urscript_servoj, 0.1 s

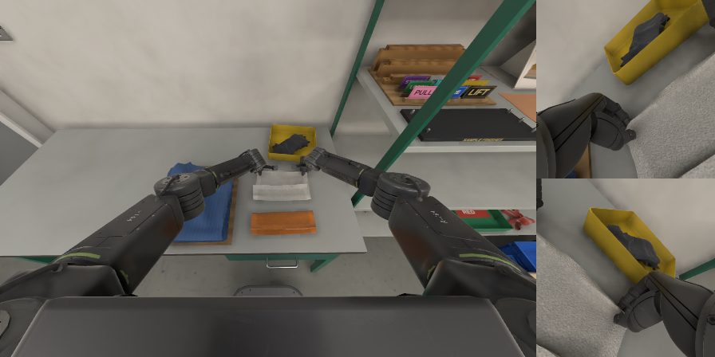R joints 59 21 -88 51 45 -39 50, 641 -163 155, -7 0 -100, 100 1 -7, 1, tips 12 26 105, 18 40 104, 4 39 106, -11 38 102, -23 40 92. L joints 58 4 -85 41 36 -46 58, 634 38 155, -7 0 -100, -100 -1 7, 2, tips 14 -33 104, 18 -51 103, 6 -44 106, -11 -46 103, -23 -48 92. Torso joints 803. Base. Head 0 54. Camera 124 0 825, 58 0 -81, 0 -100 0
servoj([1.0242, 0.3709, -1.5342, 0.8826, 0.7891, -0.6812, 0.8658]) # right
rq_move(251) # right
set_thumb([0.012, 0.026, 0.105]) # right
set_index([0.018, 0.040, 0.104]) # right
set_middle([0.004, 0.039, 0.106]) # right
set_ring([-0.011, 0.038, 0.102]) # right
set_little([-0.023, 0.040, 0.092]) # right
servoj([1.0038, 0.0685, -1.4919, 0.7193, 0.6253, -0.7960, 1.0196]) # left
rq_move(250) # left
set_thumb([0.014, -0.033, 0.104]) # left
set_index([0.018, -0.051, 0.103]) # left
set_middle([0.006, -0.044, 0.106]) # left
set_ring([-0.011, -0.046, 0.103]) # left
set_little([-0.023, -0.048, 0.092]) # left
set_torso([0.803])
set_base([0.000, 0.000, 0.0000])
set_head([-0.0015, 0.9510])

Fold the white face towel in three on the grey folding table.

servoj([1.0213, 0.3631, -1.5340, 0.8645, 0.7925, -0.6713, 0.8593]) # right
rq_move(255) # right
set_thumb([0.017, 0.062, 0.087]) # right
set_index([0.016, 0.025, 0.096]) # right
set_middle([0.004, 0.028, 0.099]) # right
set_little([-0.023, 0.041, 0.092]) # right
servoj([1.0005, 0.0566, -1.4912, 0.6933, 0.6310, -0.7833, 1.0100]) # left
rq_move(255) # left
set_thumb([0.017, -0.065, 0.087]) # left
set_index([0.018, -0.043, 0.100]) # left
set_middle([0.004, -0.029, 0.099]) # left
set_ring([-0.011, -0.045, 0.103]) # left
set_little([-0.023, -0.046, 0.092]) # left
set_base([0.000, 0.000, 0.0001])
